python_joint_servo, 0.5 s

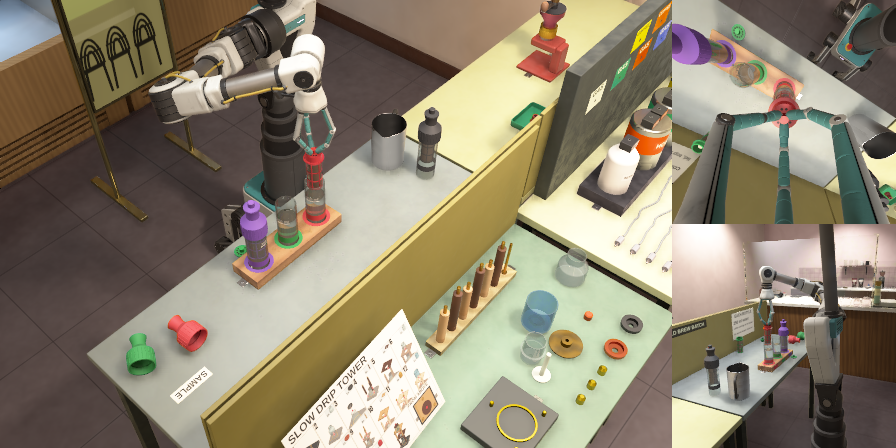R joints 127 66 -97 102 -74 107 128, 465 -309 290, 2 0 -100, 0 100 0, 8, tips 0 -10 198, 9 5 198, -9 6 198. Torso joints 266. Base. Camera 1488 -1327 1546, -46 50 -73, 74 67 -1
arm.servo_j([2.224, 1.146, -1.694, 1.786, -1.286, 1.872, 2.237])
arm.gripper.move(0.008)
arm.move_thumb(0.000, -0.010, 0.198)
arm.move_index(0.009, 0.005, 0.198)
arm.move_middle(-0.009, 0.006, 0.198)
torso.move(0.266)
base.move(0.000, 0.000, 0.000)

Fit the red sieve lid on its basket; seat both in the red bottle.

arm.servo_j([2.156, 1.198, -1.770, 1.870, -1.352, 1.741, 2.242])
arm.gripper.move(0.000)
arm.move_thumb(0.000, 0.002, 0.194)
arm.move_index(-0.007, -0.004, 0.191)
arm.move_middle(0.007, -0.004, 0.191)
